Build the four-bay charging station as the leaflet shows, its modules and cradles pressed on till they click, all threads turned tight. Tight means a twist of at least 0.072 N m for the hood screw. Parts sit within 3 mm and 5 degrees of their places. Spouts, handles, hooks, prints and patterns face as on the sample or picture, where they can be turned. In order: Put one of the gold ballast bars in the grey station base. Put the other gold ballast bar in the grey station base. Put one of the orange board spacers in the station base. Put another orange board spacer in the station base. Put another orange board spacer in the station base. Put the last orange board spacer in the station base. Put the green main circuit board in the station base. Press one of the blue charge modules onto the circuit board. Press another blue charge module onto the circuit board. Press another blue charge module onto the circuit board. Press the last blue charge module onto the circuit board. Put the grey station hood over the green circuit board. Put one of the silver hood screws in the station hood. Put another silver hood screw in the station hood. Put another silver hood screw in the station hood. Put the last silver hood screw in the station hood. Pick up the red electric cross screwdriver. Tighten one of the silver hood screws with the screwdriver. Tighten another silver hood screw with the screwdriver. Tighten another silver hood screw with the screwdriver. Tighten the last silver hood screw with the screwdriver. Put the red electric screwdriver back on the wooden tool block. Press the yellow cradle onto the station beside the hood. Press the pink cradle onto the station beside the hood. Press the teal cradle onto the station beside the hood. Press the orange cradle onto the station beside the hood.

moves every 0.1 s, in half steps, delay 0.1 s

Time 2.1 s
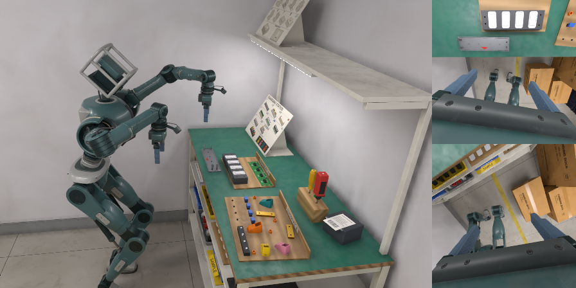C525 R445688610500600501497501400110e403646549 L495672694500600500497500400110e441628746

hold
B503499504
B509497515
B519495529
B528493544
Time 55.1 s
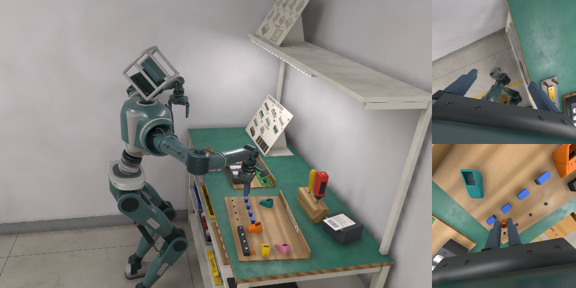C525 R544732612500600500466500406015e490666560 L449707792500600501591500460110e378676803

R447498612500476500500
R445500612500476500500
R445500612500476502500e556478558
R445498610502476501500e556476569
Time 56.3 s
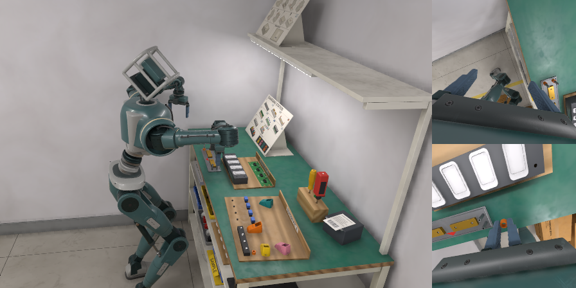C525 R510731681499600500513500401015e520657606 L449707792500600501591500460110e378676803

R470510561502492500500e506500566
R481516540e503504545
R491518521500498502500
R496512507
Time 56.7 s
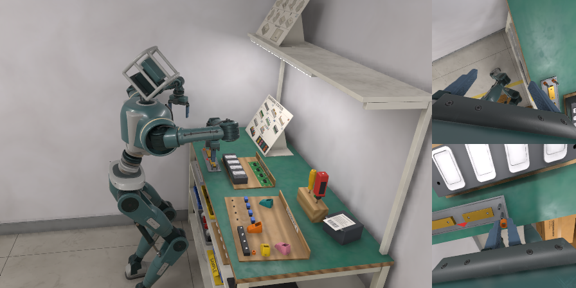C525 R505732692499600500518500402015e522657621 L449707792500600501591500460110e378676803

hold
R500502500
hold
hold
hold
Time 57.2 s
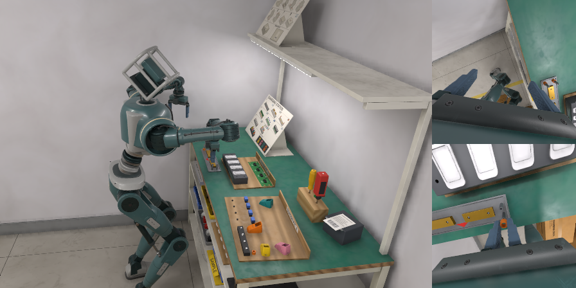C525 R504734693498600500518500402015e522658623 L449707792500600501591500460110e378676802

R500526500
R502550500
R500554500
R500540500
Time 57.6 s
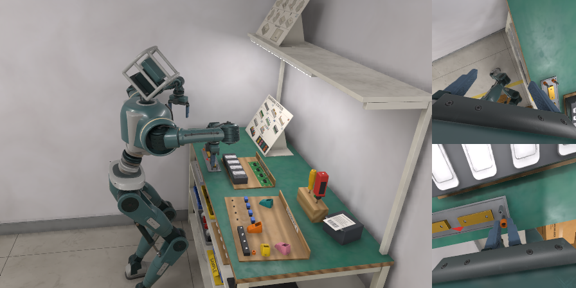C525 R505740693498600500518500402015e522661624 L449707792500600501591500460110e378676802

R500532500
R500522500
hold
hold
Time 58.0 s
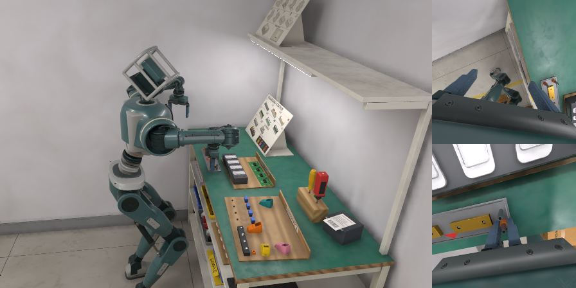C525 R505746693498600500518500402015e523665625 L449707792500600501591500460110e378676802

hold
R500500500500500500510
R500500500500500500506
hold
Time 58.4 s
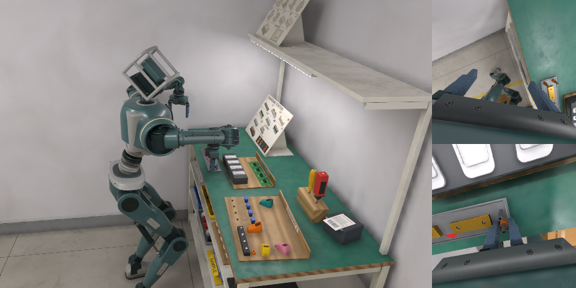C525 R505747693498600500518500402019e523666625 L449707792500600501591500460110e378676802

hold
R500484500
R500458500
R502440500500500498507
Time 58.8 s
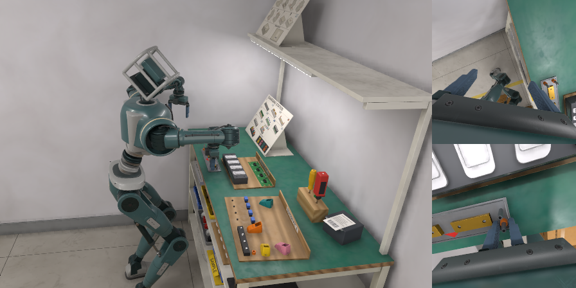C525 R504746693498600500518500402021e523665625 L449707792500600501591500460110e378676802

R500442500
R503458481500506500500
R514480447500520502500e494482442
R525496416500534500500
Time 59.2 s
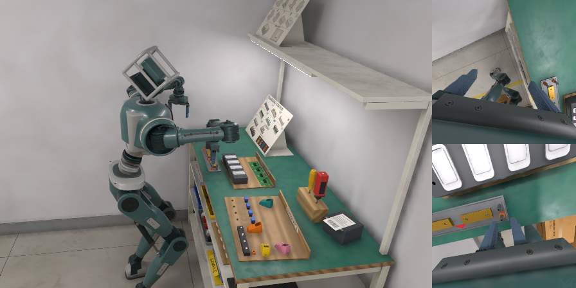C525 R505734690499600500515500401028e522659621 L449707792500600500591500460110e378676802

R529500394500546500500
R529500384500552500500
R530502379500558500500
R530504381500562500500e447510379
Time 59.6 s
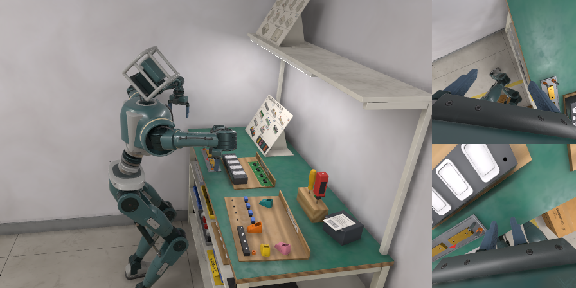C525 R511734668499600501481501402028e518658599 L449707792501600501591500460110e378676803

R531504383498566500500e439512387
R529504386498566500500e431516397
R530502389498568500500e425522403
R529502392500568500500e422524418
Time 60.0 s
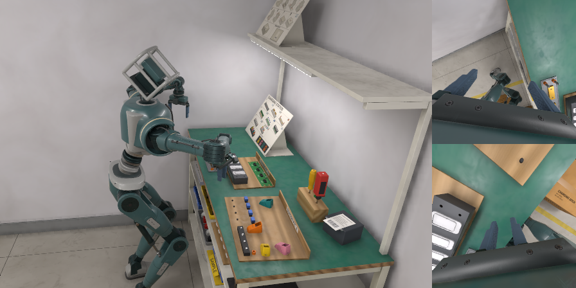C525 R517735647499600501443500418028e506661574 L449707792500600500591500460110e378676802

R529502394500568500500
R528502396498566500500
R526504397498566500500
R527502399498568500500
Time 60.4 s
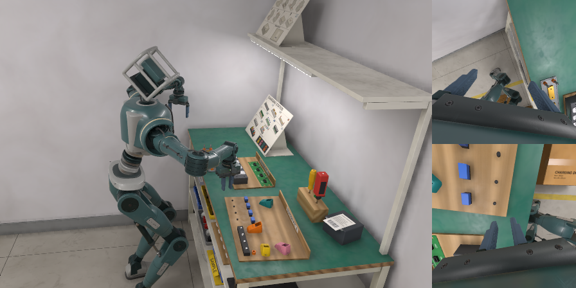C525 R523735625499600502411500455028e489667558 L449707792501600501591500460110e378676803

R527502399498568500500
R528502398500568498500
R528504396500568498500
R526502397498568500500
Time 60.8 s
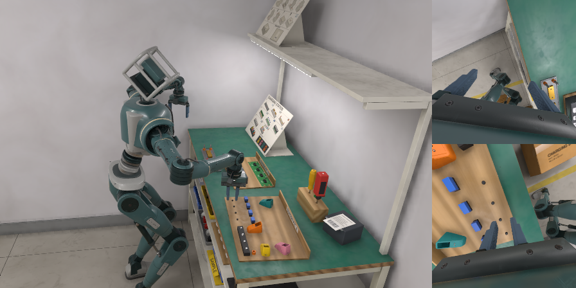C525 R529736601500600502400500509028e475673551 L449707792501600501591500460110e378676803

R528502396498566500500
R530502396500566500500
R529504392500566500500e481512497
R528502388498568500500e487510497
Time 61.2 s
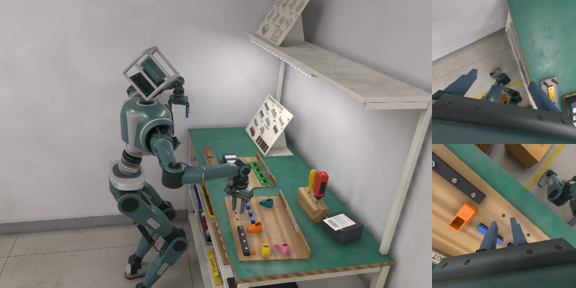C525 R535736579500600502416499555028e467675548 L449707792501600501591500460110e378676803

R531502385498566499500e500504500
R531504383498564499500e509496502
R533504383500562500500e520490505
R532502387500556500500e529488509
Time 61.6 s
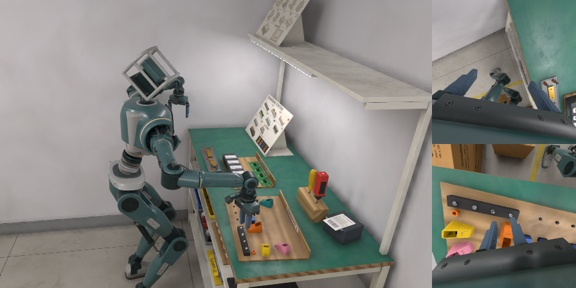C525 R541737558500600501446499584028e467676548 L449707792500600501591500460110e378676802

R529504394498548499500
R525506409498538499500
R521512427498528500500
R517516451498518500500
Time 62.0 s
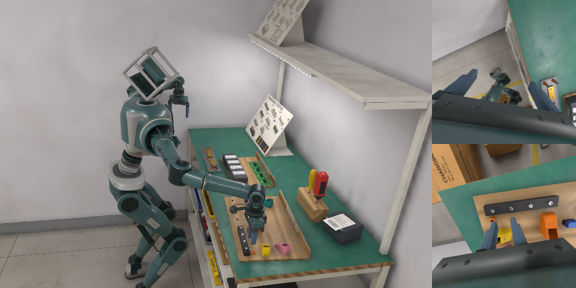C525 R547738533501600502483498598028e474673550 L449707792501600501591500460110e378676803

R510518473
R503516489500502498500
hold
R502502500
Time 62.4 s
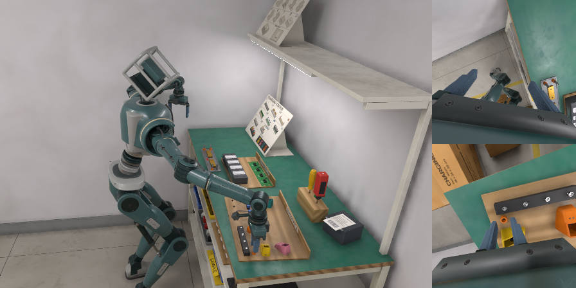C525 R549742528501600501489499599028e479672553 L449707792501600501591500460110e378676803

hold
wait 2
R500514500
R500528500
R498530500
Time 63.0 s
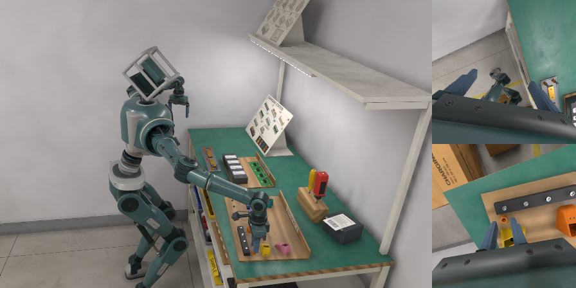C525 R549742528501600501489499599028e480672553 L449707792501600501591500460110e378676803

R498520500
R500510500
hold
R500500500
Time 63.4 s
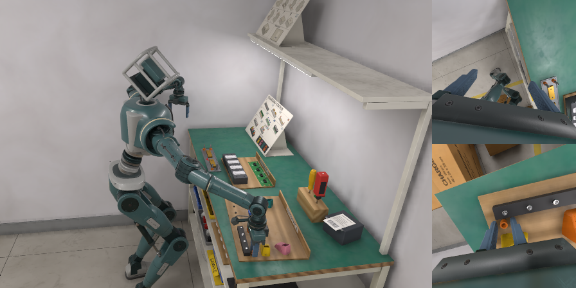C525 R549747528501600501489499599028e481672554 L449707792501600501591500460110e378676803

hold
R500500500500500500484
R500500500
hold
